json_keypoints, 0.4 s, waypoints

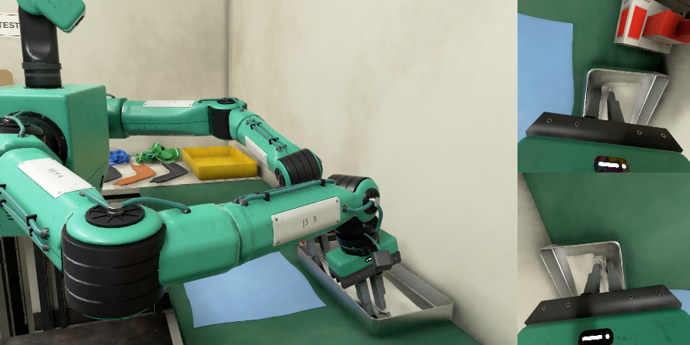R 691 -363 27, 30 7 -95, -93 -22 -31, 14. L 647 -176 26, 30 8 -95, 93 21 31, 14. Base. Camera 409 -997 428, 12 96 -25, 99 -11 2
{"right": {"points": [654.3, -371.2, 141.3, 706.4, -359.7, 32.4, 674.8, -367.0, 21.9]}, "left": {"points": [610.4, -184.8, 139.8, 662.5, -172.0, 31.1, 630.9, -179.1, 20.5]}, "base": [0.0, 0.0, 0.000]}

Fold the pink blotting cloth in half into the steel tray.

{"right": {"points": [654.3, -371.9, 148.3, 706.3, -360.5, 39.4, 674.8, -367.9, 28.9]}, "left": {"points": [609.3, -184.8, 147.5, 661.4, -172.2, 38.8, 629.8, -179.3, 28.2]}, "base": [0.1, 0.0, 0.000]}
